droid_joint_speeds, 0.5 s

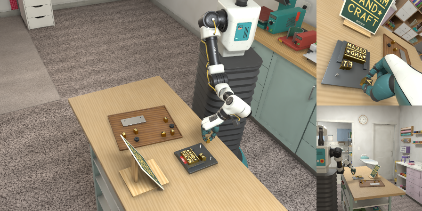R joints 34 -2 69 -39 -104 88, 522 -323 87, 1 0 -100, -11 -99 -1, 3, tips 16 34 124, 17 58 125, 7 45 63, -10 42 56, -22 42 51. Torso joints 433. Base. Camera 1614 -880 1204, -76 21 -61, 23 97 4

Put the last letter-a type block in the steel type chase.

[0.11, 0.00, -0.27, -0.01, 0.10, 0.15, 1.00, 0.000, 0.000, 0.000, 0.000, 0.000, 0.000, 0.000, 0.000, 0.000, 0.000, 0.000, 0.000, 0.000, 0.000, 0.000, 0.000, 0.000, 0.000, 0.000]
